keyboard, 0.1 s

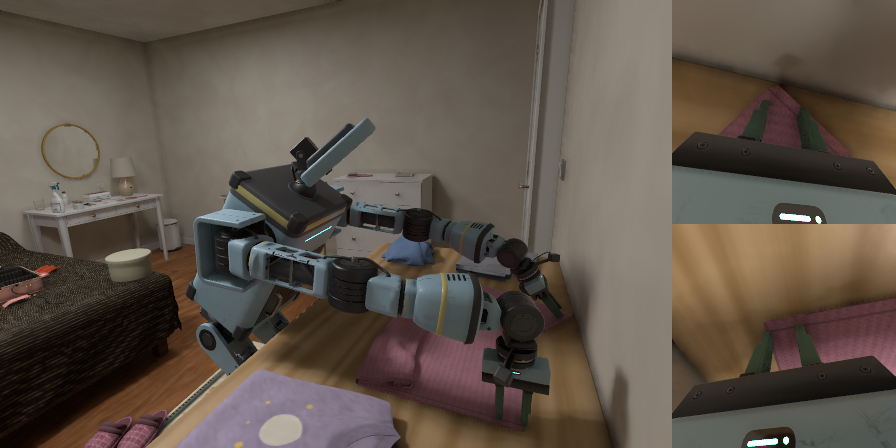R 315 538 608, 1 100 -1, -91 1 42, 32. L 629 531 1004, 57 78 -26, -42 1 -91, 40. Base. Camera 1333, -1 24 97, 100 4 0

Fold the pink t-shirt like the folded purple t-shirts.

R> a1 f1 x3 L> f1
